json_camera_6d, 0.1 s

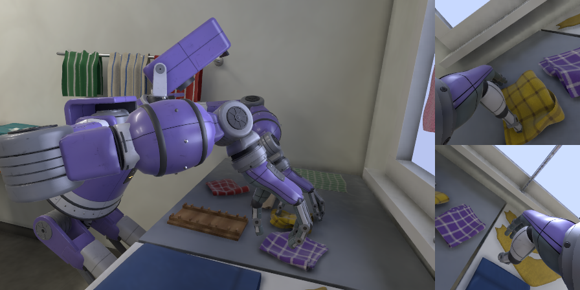R 110 163 526, -7 98 21, 96 12 -26, 45, tips 15 17 124, 21 77 126, 4 77 125, -13 77 122. L 240 204 828, -2 99 11, -96 -5 27, 96, tips 15 11 123, 21 -104 125, 4 -107 125, -13 -107 122. Base. Camera 1157, 6 -98 -21
{"right": {"position": [0.110, 0.163, 0.526], "rotation": [0.279, -0.184, 0.943, 0.958, 0.121, -0.259], "gripper": 0.045, "thumb": [0.015, 0.017, 0.124], "index": [0.021, 0.077, 0.126], "middle": [0.004, 0.077, 0.125], "ring": [-0.013, 0.077, 0.122]}, "left": {"position": [0.240, 0.204, 0.828], "rotation": [-0.275, 0.101, -0.956, -0.961, -0.049, 0.271], "gripper": 0.096, "thumb": [0.015, 0.011, 0.123], "index": [0.021, -0.104, 0.125], "middle": [0.004, -0.107, 0.125], "ring": [-0.013, -0.107, 0.122]}, "base": [0.000, 0.000, 0.000]}

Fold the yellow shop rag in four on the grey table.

{"right": {"position": [0.110, 0.163, 0.526], "rotation": [0.279, -0.184, 0.943, 0.958, 0.121, -0.259], "gripper": 0.045, "thumb": [0.015, 0.017, 0.124], "index": [0.021, 0.077, 0.125], "middle": [0.004, 0.077, 0.125], "ring": [-0.013, 0.077, 0.122]}, "left": {"position": [0.243, 0.205, 0.826], "rotation": [-0.274, 0.103, -0.956, -0.961, -0.053, 0.270], "gripper": 0.096, "thumb": [0.015, 0.012, 0.123], "index": [0.021, -0.106, 0.124], "middle": [0.004, -0.107, 0.125], "ring": [-0.013, -0.106, 0.121]}, "base": [0.000, 0.000, 0.000]}
